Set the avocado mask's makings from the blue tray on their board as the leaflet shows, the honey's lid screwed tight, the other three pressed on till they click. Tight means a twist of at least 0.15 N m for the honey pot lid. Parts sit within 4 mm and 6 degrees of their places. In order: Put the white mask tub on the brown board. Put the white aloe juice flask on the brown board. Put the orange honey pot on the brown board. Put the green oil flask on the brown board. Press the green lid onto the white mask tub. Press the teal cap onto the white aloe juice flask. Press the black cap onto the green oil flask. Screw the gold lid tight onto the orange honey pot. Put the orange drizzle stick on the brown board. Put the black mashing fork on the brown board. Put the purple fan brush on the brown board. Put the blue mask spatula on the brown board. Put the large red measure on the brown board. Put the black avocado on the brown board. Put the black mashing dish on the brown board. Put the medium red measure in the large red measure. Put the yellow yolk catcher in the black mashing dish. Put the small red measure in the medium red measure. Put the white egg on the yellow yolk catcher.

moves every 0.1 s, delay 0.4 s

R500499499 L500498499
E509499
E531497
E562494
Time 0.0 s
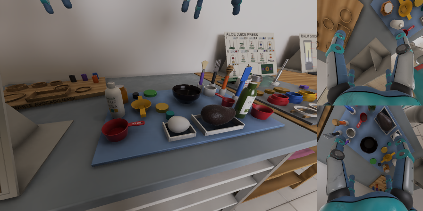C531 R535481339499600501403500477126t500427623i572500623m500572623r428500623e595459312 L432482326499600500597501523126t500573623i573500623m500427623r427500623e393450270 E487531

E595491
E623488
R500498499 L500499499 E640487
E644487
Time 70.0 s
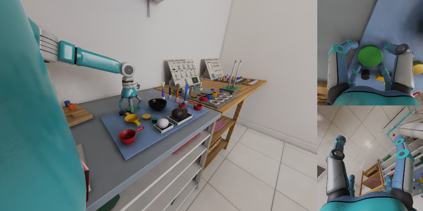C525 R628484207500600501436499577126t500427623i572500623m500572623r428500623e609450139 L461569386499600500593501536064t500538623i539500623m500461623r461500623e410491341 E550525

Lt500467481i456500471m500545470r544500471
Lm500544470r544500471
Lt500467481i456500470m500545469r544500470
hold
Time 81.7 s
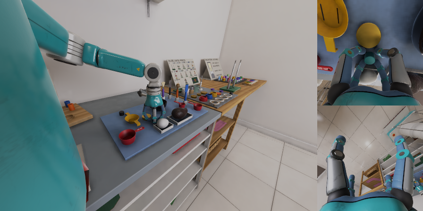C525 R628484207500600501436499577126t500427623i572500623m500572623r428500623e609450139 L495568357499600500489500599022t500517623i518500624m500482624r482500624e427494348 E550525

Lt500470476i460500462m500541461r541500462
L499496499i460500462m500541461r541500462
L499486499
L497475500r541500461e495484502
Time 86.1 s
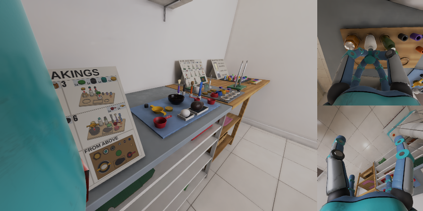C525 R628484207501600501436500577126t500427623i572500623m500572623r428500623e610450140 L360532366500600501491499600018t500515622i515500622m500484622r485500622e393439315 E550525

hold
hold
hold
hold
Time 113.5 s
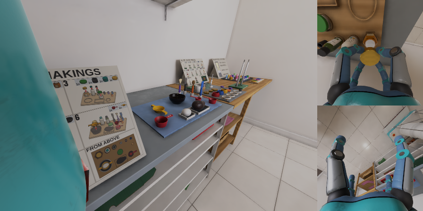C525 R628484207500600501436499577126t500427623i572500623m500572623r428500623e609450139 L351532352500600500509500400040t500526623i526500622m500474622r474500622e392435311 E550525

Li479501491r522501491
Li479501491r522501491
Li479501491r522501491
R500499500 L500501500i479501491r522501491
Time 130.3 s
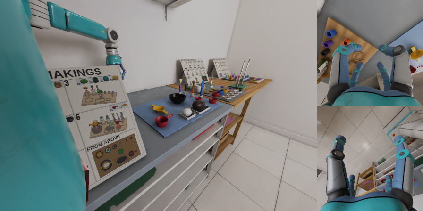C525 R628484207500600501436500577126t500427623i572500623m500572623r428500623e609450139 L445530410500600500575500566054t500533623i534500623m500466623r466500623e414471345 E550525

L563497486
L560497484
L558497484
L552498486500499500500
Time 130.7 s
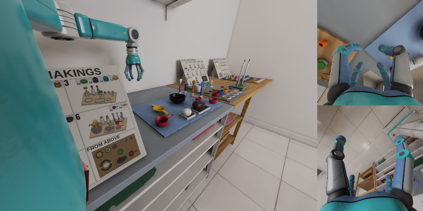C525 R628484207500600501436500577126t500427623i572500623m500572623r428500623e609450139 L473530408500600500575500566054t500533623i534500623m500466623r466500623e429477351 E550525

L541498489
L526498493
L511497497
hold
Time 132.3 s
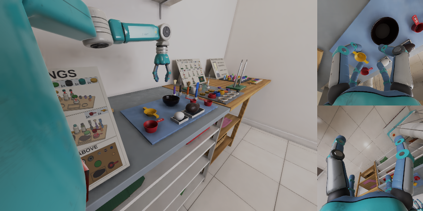C525 R628484207500600501436500577126t500427623i572500623m500572623r428500623e609450139 L505529400500600500575500567054t500533623i534500623m500466623r466500623e449481353 E550525

B558499498
B552499499
B542498500
B531498501
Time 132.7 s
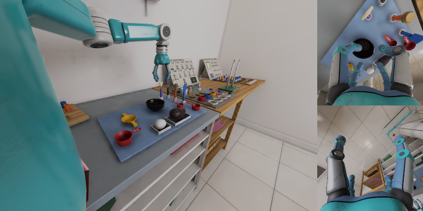C525 R628484207500600501436500577126t500427623i572500623m500572623r428500623e609450139 L505529400500600500575500567054t500533623i534500623m500466623r466500623e449481353 E550525

B518498505
hold
hold
hold
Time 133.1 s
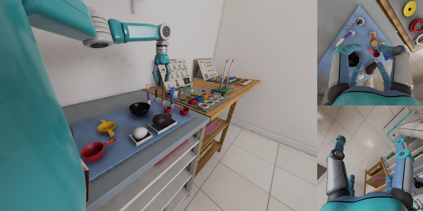C525 R628484207500600501436499577126t500427623i572500623m500572623r428500623e608450139 L505530400499600500575501567054t500533623i534500623m500466623r466500623e449481353 E550525

hold
hold
hold
hold
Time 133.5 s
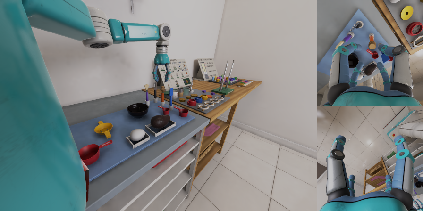C525 R628484207500600501436499577126t500427623i572500623m500572623r428500623e609450140 L505529400500600500575500567054t500533623i534500623m500466623r466500623e450481354 E550525

hold
hold
hold
L502509502t500496500i495500500m500505500r504500500 B500500500
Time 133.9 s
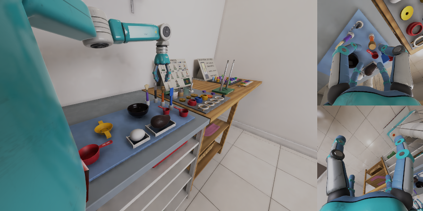C525 R628484207500600501436499577126t500427623i572500623m500572623r428500623e609450140 L505529400500600500575500567054t500533623i534500623m500466623r466500623e450481354 E550525

L505519504500500501500
L505524504t500499500i499500500m500501500r501500500
L503523502t500496499i494500499m500507498r506500499
L500518500t500499500i499500500m500501500r502500500
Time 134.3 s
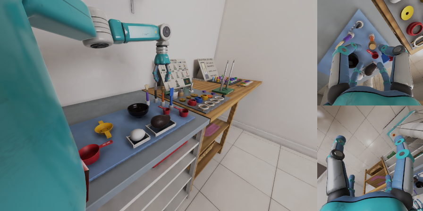C525 R628484207500600501436499577126t500427623i572500623m500572623r428500623e609450140 L505531400500600500575500567053t500533623i533500623m500467623r467500623e450481354 E550525

L499513500t500495499i493500498m500507498r506500498
Lt500501501i501500501m500498501r499500501
L500500499t500501501
Li503500501
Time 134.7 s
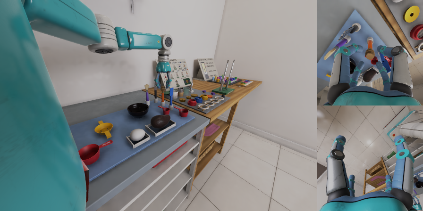C525 R628484207500600501436499577126t500427623i572500623m500572623r428500623e609450140 L507541401499600500575501567043t500529622i528500623m500473622r472500622e454486353 E550525

hold
L499498500t500495500i495500500m500504500r504500500
Lt500487500i488500500m500512500r512500500
Lt500487500i488500500m500512500r512500500
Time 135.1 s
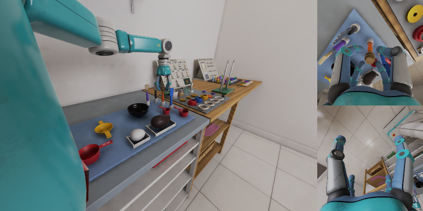C525 R628484207500600501436499577126t500427623i572500623m500572623r428500623e609450140 L507543401499600500575501567044t500529623i528500623m500472623r471500623e454487353 E550525

Lt500487500i487500500m500513500r513500500
Lt500494500i494500500m500506500r506500500
Lt500498499i498500499m500503499r502500499
Lt500494497i492500496m500510495r508500496
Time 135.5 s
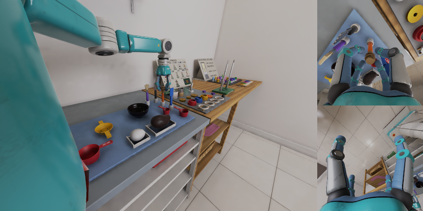C525 R628484207500600501436499577126t500427623i572500623m500572623r428500623e609450140 L507543402499600500575501567026t500519624i520500624m500479624r479500624e454487353 E550525

Lt500490494i486500492m500516491r514500492
Lt500487492i483500490m500519489r518500490
Lt500487493i483500491
L500496499t500488494i484500492m500518491
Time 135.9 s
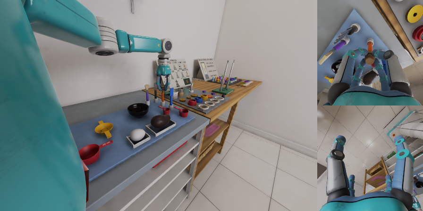C525 R628484207500600501436499577126t500427623i572500623m500572623r428500623e609450140 L507543402499600500575501567021t500516624i517500624m500482624r483500624e454487353 E550525

L500486499
L497473499
L486462496501498500500
L471461492500497500500
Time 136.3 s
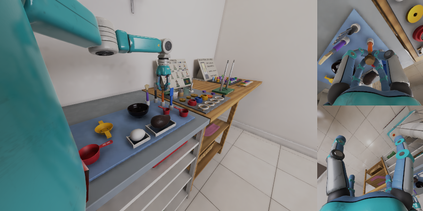C525 R628484207500600501436499577126t500427623i572500623m500572623r428500623e609450140 L507543401499600500575501567019t500514623i515500623m500482623r484500623e454487353 E550525

L454474488500496499500
L441489484500496499500
L435496483500496500500
L435496482499496500500
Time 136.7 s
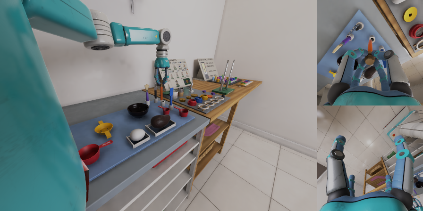C525 R628484207500600501436499577126t500427623i572500623m500572623r428500623e609450140 L501530400499600501573501568019t500514623i515500623m500482623r484500623e446480353 E550525

L436496482499496500500
L435497482500496500500
L435497483500496500500
L435496483499496500500
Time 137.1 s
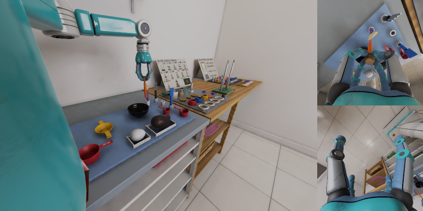C525 R628484207500600501436499577126t500427623i572500623m500572623r428500623e609450140 L475527393499600501569500573019t500514623i515500623m500482624r484500623e419471347 E550525

L435496483499496500500i484499491m500519490r516499492
R500499500 L436497483500496500500
L435497483500496500500e497465471
L435497483500496500500e494477474
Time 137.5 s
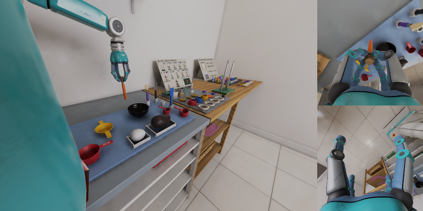C525 R628484207500600501436499577126t500427623i572500623m500572623r428500623e609450140 L447527385499600500564500577019t500514623i516500623m500482624r484500623e404448333 E550525

L435497483500496500500i484499492r516499492
L434497483500496500500i484499492r516499492
L435497483500496500500i484499492r516499492
L435497483500496500500i484499492r516499492
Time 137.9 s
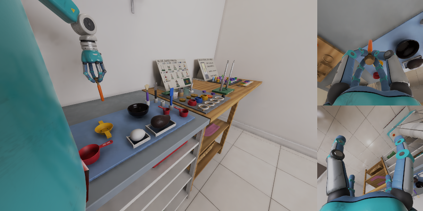C525 R628485207500600501436499577126t500427623i572500623m500572623r428500623e609450140 L419526378500600500559500580019t500514623i515500623m500482624r484500623e403431320 E550525

L435497483500496500500i484498492r516498492
L435497483500496501500i484498492r516498492
L436498482499496501500i484498492r516498492
L440498484499496500500t500489495i484498492r516498492
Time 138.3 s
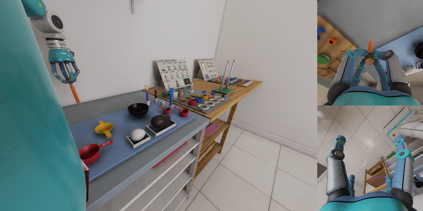C525 R628484207500600501436499577126t500427623i572500623m500572623r428500623e609450140 L391525370500600501554499584019t500514623i516500623m500482624r484500623e399428312 E550525

L451498487500497500500i484498492r516498492
L464498490i484498492r516498492
L481498495500499501500t500489494i484498492r516498492
Li484498492r516498492
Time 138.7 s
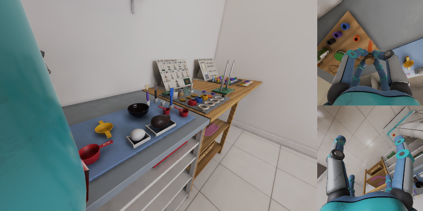C525 R628484207500600501436499577126t500427623i572500623m500572623r428500623e609450140 L365524363500600500549500587019t500514623i516500623m500482624r484500623e395432310 E550525

Li484498491r516498492
Li484498491r516498492
Li484498491r516498492
Li484498491r516498492
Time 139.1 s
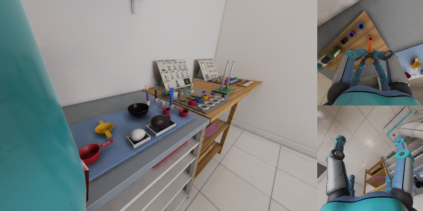C525 R628484207500600501436499577126t500427623i572500623m500572623r428500623e609450140 L355524361500600500547500588019t500514623i516500623m500482624r484500623e393434310 E550525

Li484497492m500520490r516497493
L500499499i484497492r516497492
Li484497492r516497492
Li484497492r516497492
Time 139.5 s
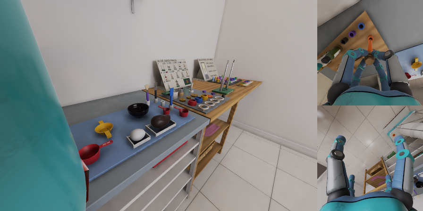C525 R628484207500600501436499577126t500427623i572500623m500572623r428500623e609450140 L355524361500600500547500588019t500514623i515500623m500482624r484500623e393434311 E550525

Li484497492r516497492
Li484497492r516497492
L500505501499500500500i484497492r516497492
L502516503498500500500i484497492r516497492
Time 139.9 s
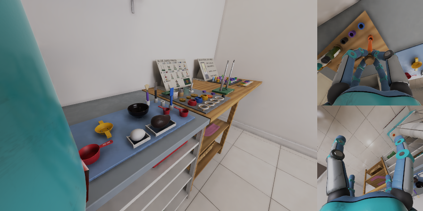C525 R628484207500600501436499577126t500427623i572500623m500572623r428500623e609450140 L355524360500600500547500588019t500514623i516500623m500482624r484500623e393434310 E550525

L503525503497500500500i484497492m500520489r516497492
L501528502t500490495i484497492r516497492
L500524501i484497492r516497492
L500517500i484497492r516497492
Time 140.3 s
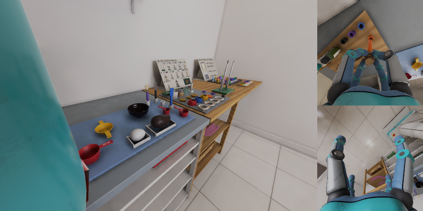C525 R628484207500600501436499577126t500427623i572500623m500572623r428500623e609450140 L355528361500600499547501588019t500514623i516500623m500482624r484500623e393436313 E550525

L500510499i484497492r516497492
Li484497492r516497492
Li484497492r516497492
Li484497492r516497492
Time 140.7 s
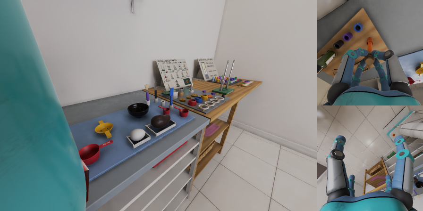C525 R628484207500600501436499577126t500427623i572500623m500572623r428500623e609450140 L356538361499600497547503588019t500514623i516500623m500482624r484500623e393442318 E550525

Li484497492r516497492
Lt500495497i492498496m500511495r508498496
Lt500501500i499500500m500501500r501500500
Lt500501500i501500500m500499500r499500500
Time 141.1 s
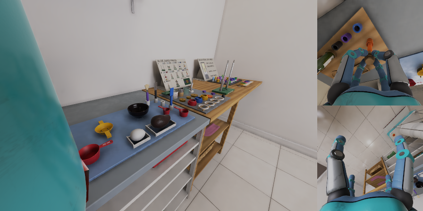C525 R628484207500600501436499577126t500427623i572500623m500572623r428500623e609450140 L356539361499600497547503588019t500514623i516500623m500482624r484500623e393442319 E550525

Lt500502500i502500500m500497500r497500500
Lt500503500i503500500m500497500r496500500
Lt500509499i508500499m500493499r492500499
Lt500509500i508500500r493500500
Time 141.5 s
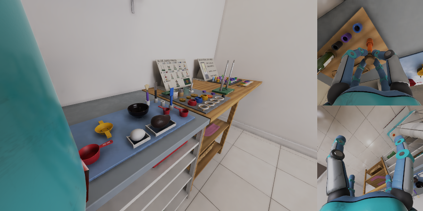C525 R628484207500600501436499577126t500427623i572500623m500572623r428500623e609450140 L356539361499600497547503588022t500516623i517500623m500481624r483500624e393442318 E550525

hold
Lm500498500
hold
L500493500
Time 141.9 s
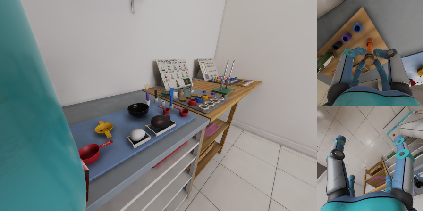C525 R628484207500600501436499577126t500427623i572500623m500572623r428500623e609450140 L356539361499600497547503588035t500523623i523500623m500475623r476500623e393442318 E550525

L500482500
L507472502500495500500
L521467507500485500500
L537473514500478500500e508480492
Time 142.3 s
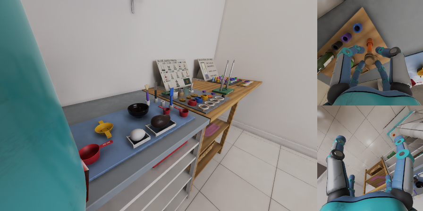C525 R628484207500600501436500577126t500427623i572500623m500572623r428500623e609450140 L356539361499600497547503588039t500526623i526500623m500474623r474500623e393442318 E550525

L550487519500477500500e510486500
L557497522500477500500e512492507
L560501522499476500500
L560500522500476500500
